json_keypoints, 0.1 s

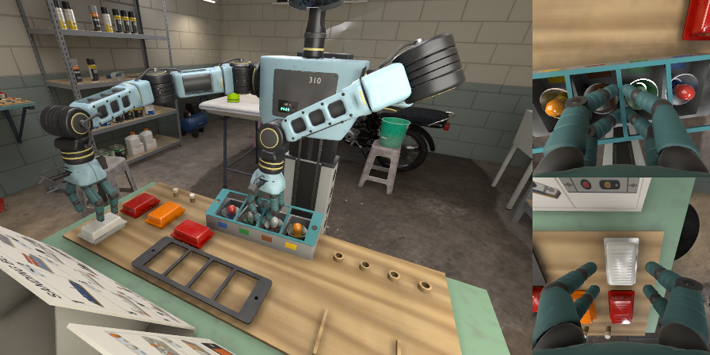R 585 -367 84, 0 0 -100, 1 -100 0, 63, tips 19 -40 131, 19 40 131, -19 40 131, -19 -40 131. L 383 8 66, 5 -7 -100, -4 -100 7, 1, tips 19 8 131, 19 -10 131, -19 -1 128, -19 9 132. Base. Camera 878 236 464, -81 -37 -47, -43 90 4
{"right": {"points": [585.1, -366.8, 204.1, 584.6, -325.1, 84.1, 585.7, -408.2, 84.0], "thumb": [18.6, -39.7, 130.9], "index": [18.6, 39.6, 131.2], "middle": [-18.6, 39.7, 130.9], "ring": [-18.6, -39.9, 131.0]}, "left": {"points": [376.6, 16.2, 185.8, 382.5, -2.5, 66.9, 383.5, 18.4, 65.5], "thumb": [18.9, 7.5, 131.2], "index": [18.6, -9.6, 130.9], "middle": [-18.6, -1.0, 127.5], "ring": [-18.6, 9.2, 132.4]}, "base": [0.0, 0.0, 0.000]}

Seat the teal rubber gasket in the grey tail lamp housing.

{"right": {"points": [585.1, -366.8, 204.0, 584.6, -324.9, 84.1, 585.6, -408.4, 84.0], "thumb": [18.6, -39.9, 130.9], "index": [18.6, 39.9, 131.2], "middle": [-18.6, 40.1, 131.0], "ring": [-18.6, -40.4, 131.0]}, "left": {"points": [376.5, 16.3, 185.7, 382.5, -2.0, 66.8, 383.3, 18.0, 65.5], "thumb": [18.9, 8.5, 131.2], "index": [18.6, -10.6, 130.9], "middle": [-18.6, -1.9, 127.5], "ring": [-18.6, 10.2, 132.4]}, "base": [-0.1, 0.0, 0.000]}
